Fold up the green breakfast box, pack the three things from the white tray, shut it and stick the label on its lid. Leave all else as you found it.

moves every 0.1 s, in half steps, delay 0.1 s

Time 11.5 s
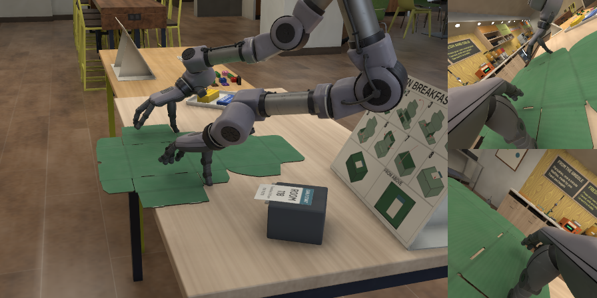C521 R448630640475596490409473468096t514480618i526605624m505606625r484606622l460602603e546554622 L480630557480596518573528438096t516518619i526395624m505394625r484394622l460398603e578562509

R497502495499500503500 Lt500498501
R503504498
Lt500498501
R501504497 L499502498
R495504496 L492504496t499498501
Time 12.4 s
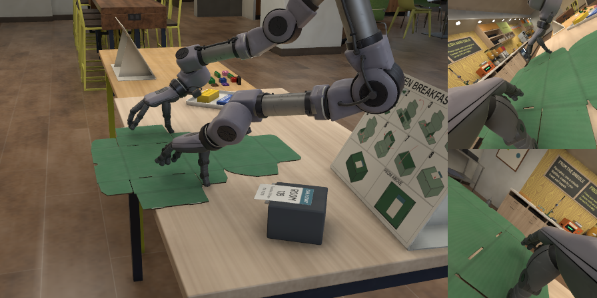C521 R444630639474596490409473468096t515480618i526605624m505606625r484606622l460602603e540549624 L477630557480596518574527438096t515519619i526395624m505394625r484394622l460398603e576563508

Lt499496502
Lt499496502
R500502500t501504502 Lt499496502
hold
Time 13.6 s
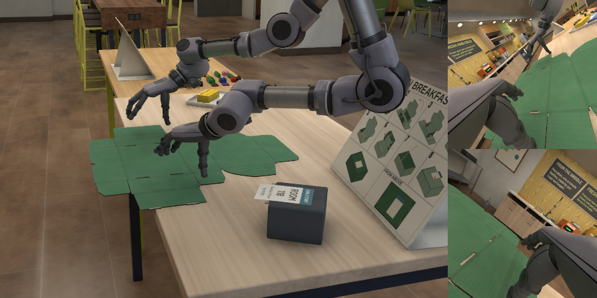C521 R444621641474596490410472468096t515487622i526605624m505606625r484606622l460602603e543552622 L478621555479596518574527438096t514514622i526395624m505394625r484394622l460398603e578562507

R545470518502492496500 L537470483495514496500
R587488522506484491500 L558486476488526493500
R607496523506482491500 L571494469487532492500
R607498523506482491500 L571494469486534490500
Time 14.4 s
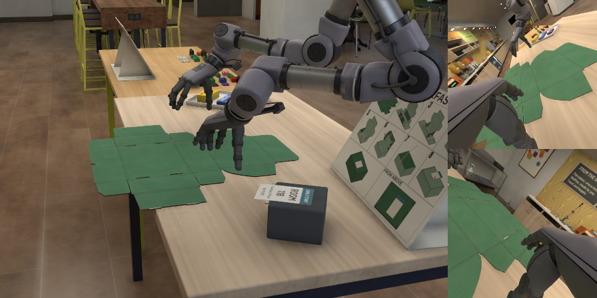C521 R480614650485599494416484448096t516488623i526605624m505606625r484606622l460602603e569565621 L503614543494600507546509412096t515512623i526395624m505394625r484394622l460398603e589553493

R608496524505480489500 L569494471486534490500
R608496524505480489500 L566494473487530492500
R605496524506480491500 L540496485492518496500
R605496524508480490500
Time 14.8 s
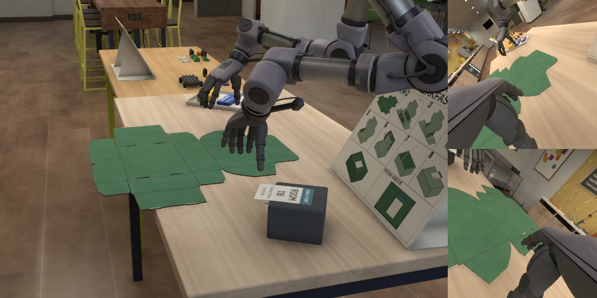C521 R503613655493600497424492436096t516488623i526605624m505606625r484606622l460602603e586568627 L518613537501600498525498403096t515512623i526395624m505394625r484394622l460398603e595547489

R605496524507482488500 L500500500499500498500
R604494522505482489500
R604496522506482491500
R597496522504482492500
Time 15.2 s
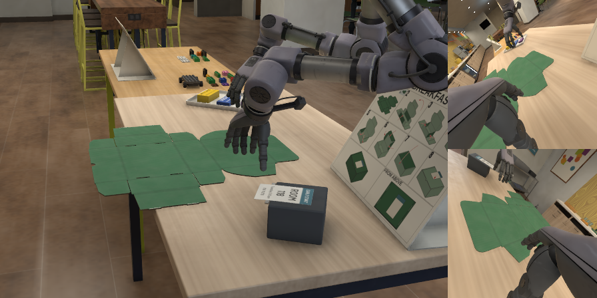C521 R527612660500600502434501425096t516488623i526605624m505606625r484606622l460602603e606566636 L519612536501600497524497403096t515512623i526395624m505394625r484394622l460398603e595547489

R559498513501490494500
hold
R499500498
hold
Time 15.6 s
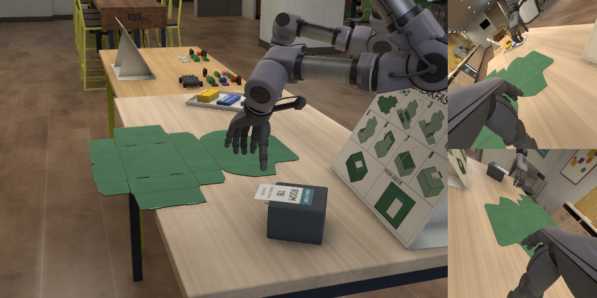C521 R537612662503600503438504421096t516488623i526605624m505606625r484606622l460602603e619561643 L518612536501600497524497403096t515512623i526395624m505394625r484394622l460398603e595547489

hold
Lt501499500i500499500
Lt521486503i501493497m500496500r500499500
Lt550459496i502483492m500486497r499491497l499498499
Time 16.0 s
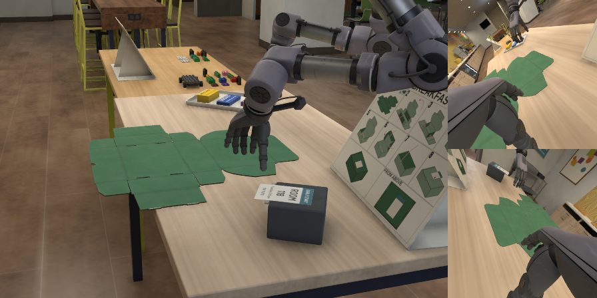C521 R538611662503600503438504421096t516488623i526605624m505606625r484606622l460602603e619561643 L518612536501600497524497403096t516512623i526394624m505394625r484394622l460398603e595547489

Lt558430477i504469479m500466488r498484494l498492494
Lt532414458i503471478m500467485r497471483l497485488
Lt494425457m500473483l496484486
Lm500487489r499486489
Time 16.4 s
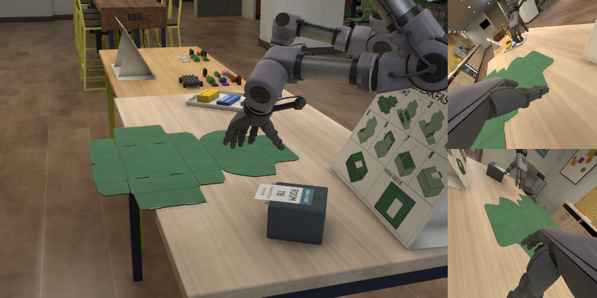C521 R538612662503600503438504421096t516488623i526605624m505606625r484606622l460602603e618561643 L519612536501600497524497403052t580429593i529365607m505358613r481369610l458388596e595547489

Lt484482490i501495494m500492492r499491491
Lt491494497r499493493l499498497
Lt493496498l499498497
Rt501501501i500501500 Lt495497499i501496496
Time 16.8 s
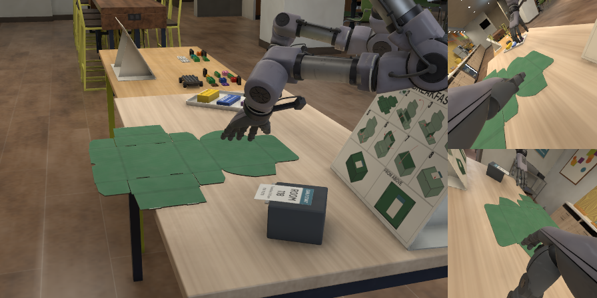C521 R538612662503600503438504421096t516488623i526605624m505606625r484606622l460602603e618561643 L518612536501600497524497403028t559398575i530362603m505347602r480356599l456380588e595547489

Rt521514503i501509496m500505499r500501500
Rt550544495i502520490m500517497r499510497l499503498 Li500499499
Rt557572476i504535476m500530490r498521491l499506496 Lt501500500i500499499
Rt530587457i504531475m500536481r497525486l497513489 Li500499498
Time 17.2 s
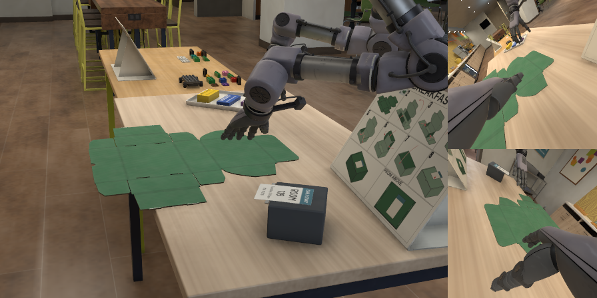C521 R538612662503600503438504421089t554515623i527619618m505619624r483613620l460603603e618561643 L519612536501600497524497403028t556396574i530359601m505347602r480356598l456380588e595547489

Rt493574458i502517484m500527482r497525482l496519482 Lt499500500
Rl497514486 Li500499499
Rt484517491i500501498m500506494r499509491 Li500500499
Rt492506497r500504495 Li500497496
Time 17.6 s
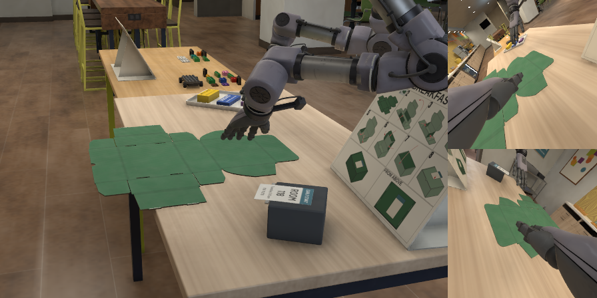C521 R538611662503600503438504421033t563599576i530643598m505651604r480642601l457619590e618561643 L518612536501600497524497403028t555396574i530360601m505347602r480356598l456380588e595547489

Rt494504498 B501501500
Li500497497 B505505500
B513511500
Rt500500501 B522518500
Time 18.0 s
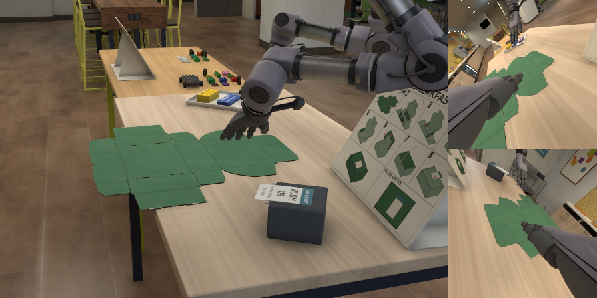C521 R536612662503600503438504421029t556604574i530643597m505653602r480644597l456619589e617561642 L517613536501600497524497403029t555396574i530357597m505347602r480356598l456380588e594547489

B529525500
Rt499500500 B536531500
B540534500
R498500501 B546538500
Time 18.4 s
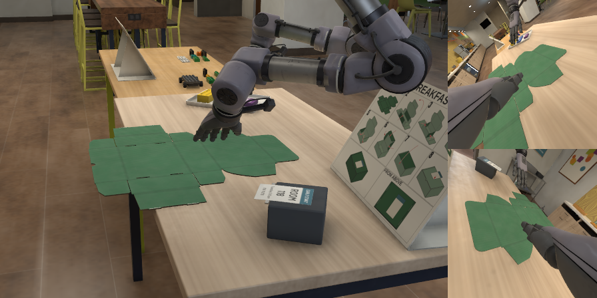C521 R518612658503600503438504421029t556604574i530643597m505653602r480644597l456619589e602561639 L499613532501600497524497403029t555396574i530357597m505347602r480356598l456380588e579547486

B548541500
B550543500
B550543500
B549541500
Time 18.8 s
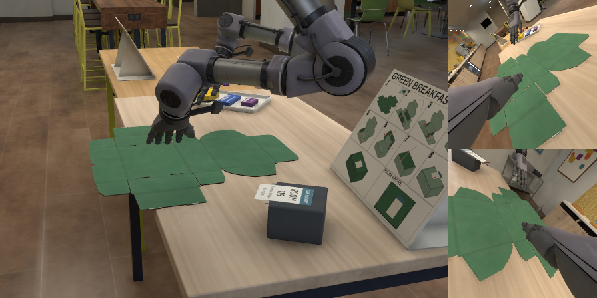C521 R490612652503600503438504421029t555604574i530643597m505653602r480644597l456619589e575561634 L471612526501600497524497403029t555396574i530357597m505347602r480356598l456380588e552547480

B546539500
B543537500
B537532500
B531526499
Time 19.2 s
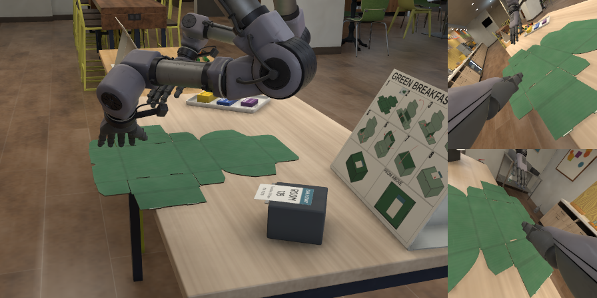C521 R464612647503600503438504421029t555604574i530643597m505653602r480644597l456619589e548561628 L445612521501600497524497403029t555396574i530357597m505347602r480356598l456380588e525547475

B524520499
B516513500
B508507500
B502503499
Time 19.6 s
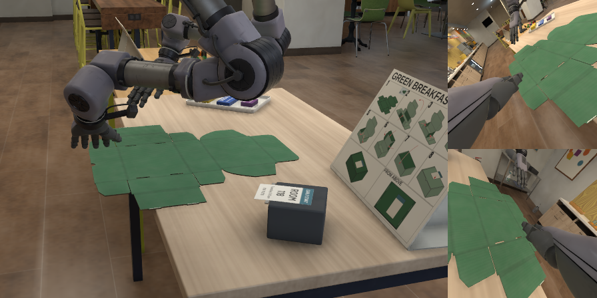C521 R452612645503600503438504421029t555604574i530643597m505653602r480644597l456619589e534561625 L433612519501600497524497403029t555396574i530357597m505347602r480356598l456380588e511547472

B499502495
B499503489
B499506483
B499509477
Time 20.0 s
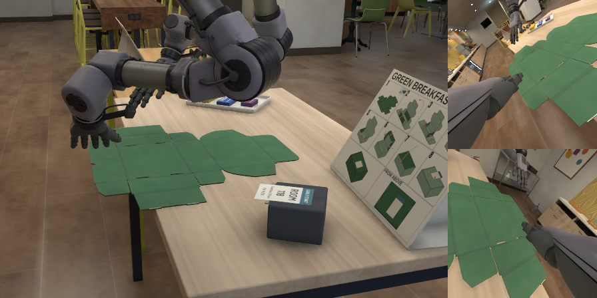C521 R455612645503600503436504423029t555604574i530643597m505653602r480644597l456620589e535561623 L433613519501600497521497402029t555396574i530357597m505347602r480356598l456379588e509547471

B500512472
B500513467
B499515461
B499517456
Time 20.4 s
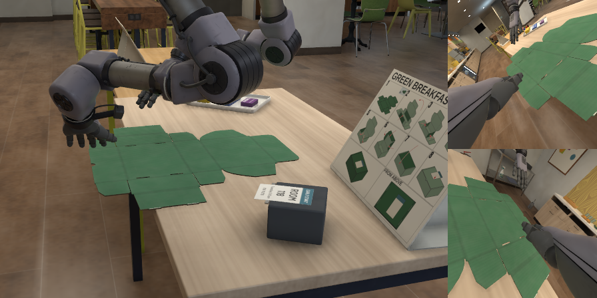C521 R462611643503600503430504429029t555604574i530643597m505653602r480644597l456620589e539561615 L428612520501600497512497401029t555396574i530357597m505347602r480356598l456379587e501547465

B499519451
Rl499502497 B499520446
Ll499497496 B499521444
B499523439
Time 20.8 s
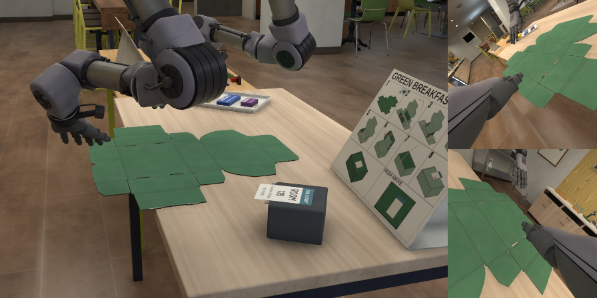C521 R475611639503600502419504441029t555604574i530643597m505653602r480644597l456620588e546561600 L422612523500600497497497400029t555396574i530357597m505347602r480356598l456379587e486547458

Ll500498498 B499525435
Ll500499498 B499527430
Ll500498498 B499528427
Ll500500499 B499528426
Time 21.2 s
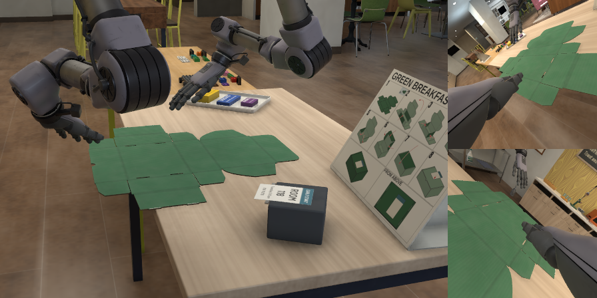C521 R490612630504600501409504459029t555604574i530643597m505653602r480644597l456620589e552561579 L415613527500600497476497403029t555396574i530357597m505347602r480356598l456377585e464547451

Ll500501501 B499529423
B499530421
B499531420
B500531418
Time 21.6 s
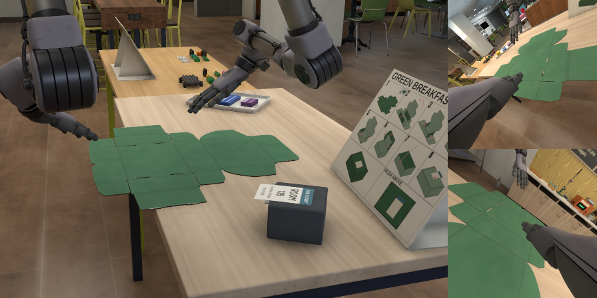C521 R505612617504600500402504482029t555604574i530643597m505653602r480644597l456620589e553561552 L408613535499600497454497411029t555396574i530357597m505347602r480356598l456378585e438547449

B500532416
B499532416
B499532415
B499532416
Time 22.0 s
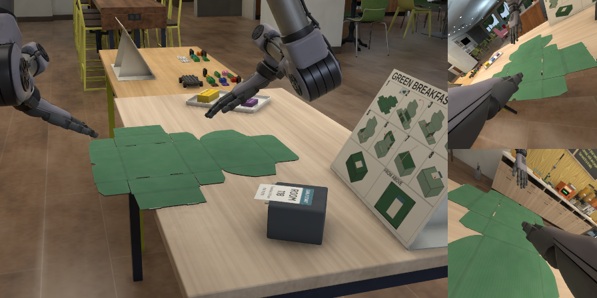C521 R517611599504600499400504508029t555604574i530643597m505653602r480644597l456620589e547561524 L402613545498600497433497426029t555396574i530357597m505347602r480356598l456378585e409547454

B499532418
B499532417
B500531417
B500530419
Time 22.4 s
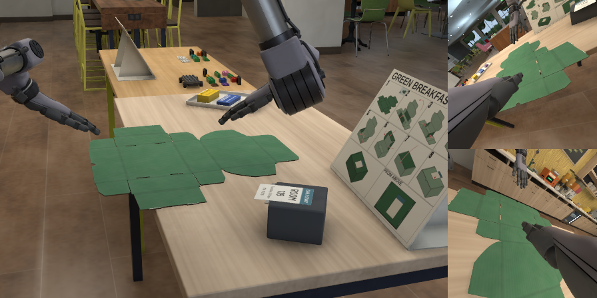C521 R524611578504600498406504533029t555604574i530643597m505653602r480644597l456620588e534561499 L399613555497600498416497446029t555396574i530357597m505347602r480356598l456378585e383547465

B499529423
B499529424
B499528427
B499527430
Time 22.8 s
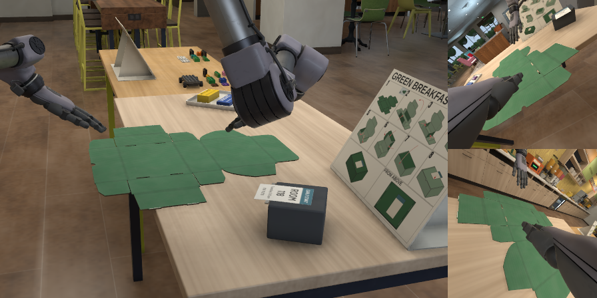C521 R526612558503600497416504554029t555604574i530643597m505653602r480644597l456620588e516561478 L399613566497600498406497467029t555396574i530357597m505347602r480356598l456378585e361547483

B499525435
R500500500499498498500 B499524437
R500500500 B499522441
B499520447
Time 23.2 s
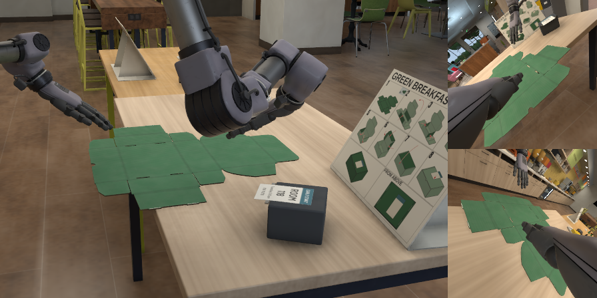C521 R523612542503600497428504569029t555604574i530643597m505653602r480644597l456620588e497561465 L400612574497600499401497487029t555396574i530357597m505347602r480356598l456378585e347547501

B499519450
B499518454
B499515459
B499513466
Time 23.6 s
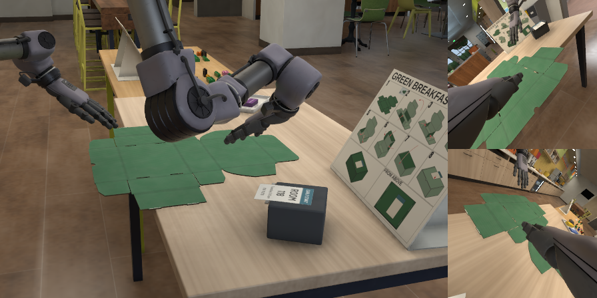C521 R519612530502600496439504579029t555604574i530643597m505653602r480644597l456620588e482561458 L403612581497600500400497502029t555396574i530357597m505347602r480356598l456378585e339547517

B499511471
B499509476
B499507481
B500505487
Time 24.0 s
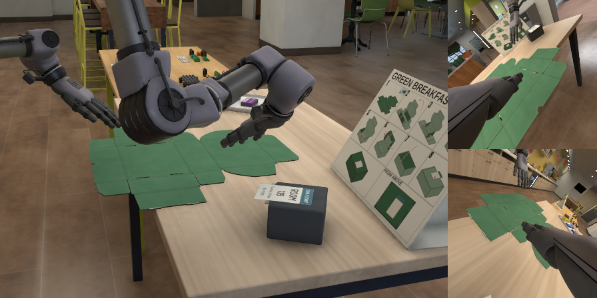C521 R517612523502600496446505584029t555604574i530643597m505653602r480644597l456620588e472561454 L405612584497600500401497510029t555396574i530357597m505347602r480356598l456378585e335547526

B500503493
hold
R500500500
hold
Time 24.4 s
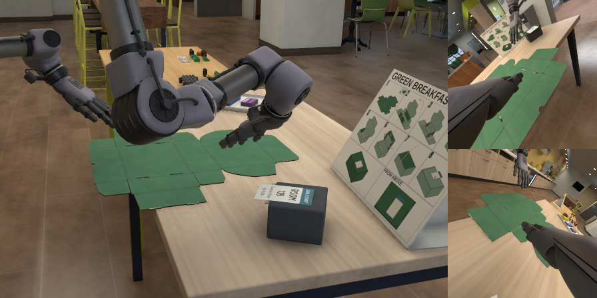C521 R516612522502600496448505585029t555604574i530643597m505653602r480644597l456620588e469561454 L405612584497600500401497512029t555396574i530357597m505347602r480356598l456378585e334547529

hold
Rl499502497
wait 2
R501524502 L504538507500502500500
R501548502500502500500 L508576512
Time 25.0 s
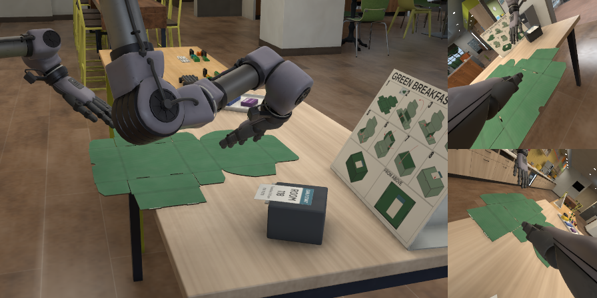C521 R516612522502600496448505585029t555604574i530643597m505653602r480644597l456620588e469561454 L405614584497600500401497512029t555396574i530357597m505347602r480356598l456378585e334547529

R502556503 L510586515500504500500
R503556501 L509580513
R501552502499502498500 L506566508
R501546504 L501544502503500501500
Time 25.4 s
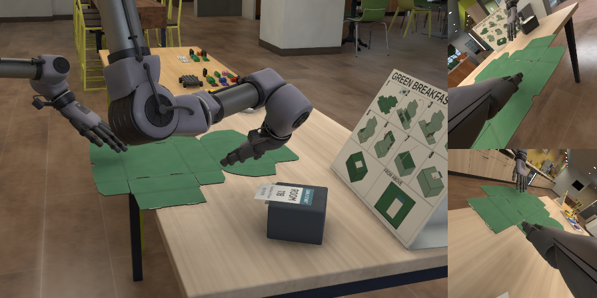C521 R517625523502600496449505586029t555604574i530643597m505653602r480644597l456620588e466564459 L407632587496600500401497515029t555396574i530357597m505347602r480356598l456378585e336553537

R501538504 L499532498
R502530506 L502522499
R501526509 L500518500
R501524509 L498518501
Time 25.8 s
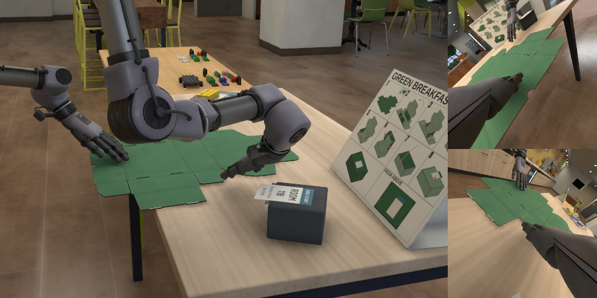C521 R517633524502600495449505586029t555604574i530643597m505653602r480644597l456620588e465565465 L407638587497600501401497514030t555396574i530357597m505345599r480356598l456378585e338554538

R502514503 L500512500m500503504
L502506499499500503500
Lm500504505
hold
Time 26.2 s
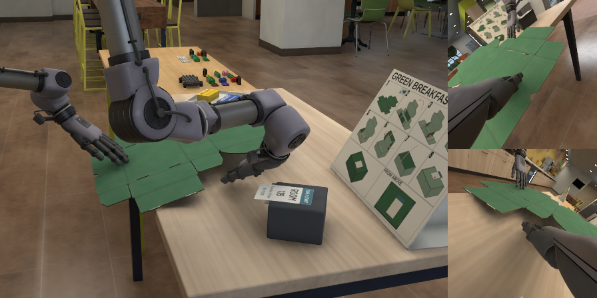C521 R517635525503600495449505586029t555604574i530643597m505653602r480644597l456620588e465566467 L407640588498600501401498515031t555396574i530357597m505344599r480355597l456378585e338555539

Lm500504505
L500506500m500505505
R499500506 L500510500m500505505
R493504529504500502500 L500510500m500505506
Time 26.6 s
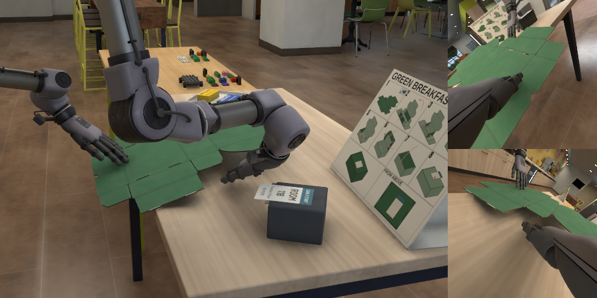C521 R517635525503600495449505586029t555604574i530643597m505653602r480644597l456621588e465566467 L407640588498600500401498515030t555396574i530357597m505345600r480355597l456378585e338555539

R488510554509500506500 Lm500505506
R484512566514500507500 L497502499m500506507
R485514563516500509500
R487516564516500509500
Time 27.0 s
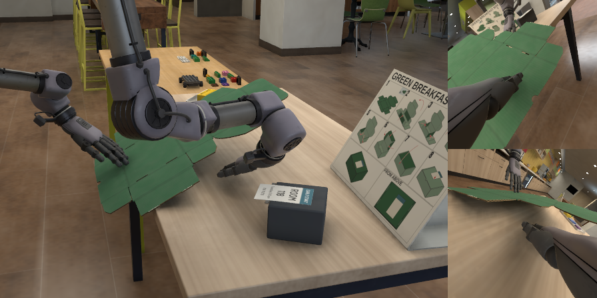C521 R514637536498600503449497586029t555604574i530643597m505653602r480644597l456621587e464568475 L407641588498600501401498515030t555396574i530357597m505346601r480355597l456378585e338555540

R493514565516502509500
R493512562516500509500
R495512561516500509500
R496512563514500507500
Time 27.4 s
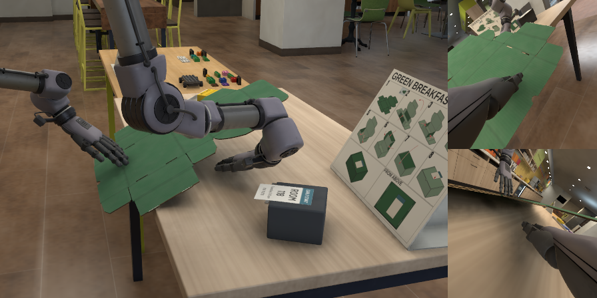C521 R512641551491599515450483585029t555604574i530643597m505653602r480644597l456621587e467568485 L407641588498600501401498515029t555396574i530357597m505346602r480355597l456378585e338555539

R497510557512500507500 L499500498
R499506534508500504500 L500488500
L503474501m500505505
R499500498 L504468499
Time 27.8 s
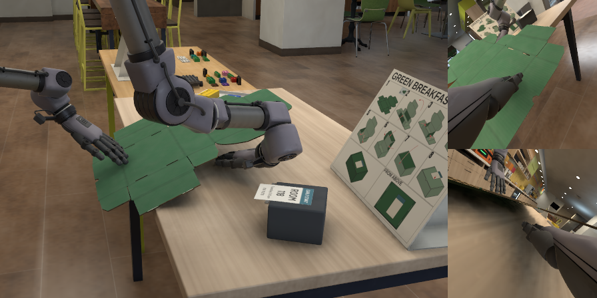C521 R511642561487597522451475583029t555604574i530643597m505653602r480644597l456621587e471566494 L407639588498600501401498515028t555396574i530357597m505349604r480355597l456378585e338555539

L507466503m500501501
L512466511500502500500m500496496
L522472522498506497500
L539488548496512491500m500497496
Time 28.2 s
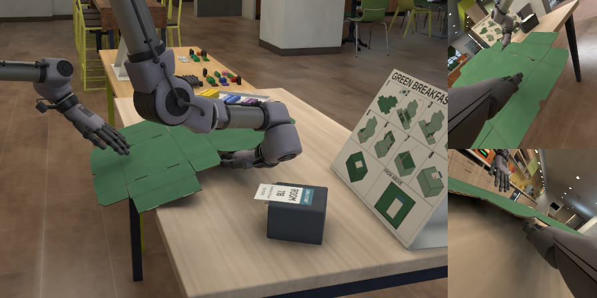C521 R511642561487597522451475583029t555604574i530643597m505653602r480644597l456621587e471566494 L410632589498600500401498516028t555396574i530357597m505349605r480355597l456378585e339554538

L555502572496516486500
L561508584496518483500m500499499
Rl500502497 L558510579495518482500
L543522558495514482500
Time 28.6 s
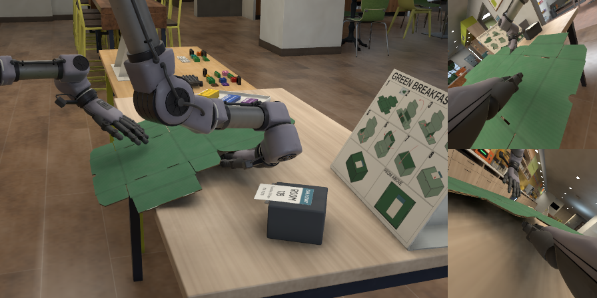C521 R511642561487597522451475583029t555604574i530643597m505653602r480644597l456621587e471566494 L422632605508600497404509528029t555396574i530357597m505347602r480355597l456378585e341562558

L528536534495508482500
R501500497 L514544514496502483500
L505542504497500488500
L502538499497500492500
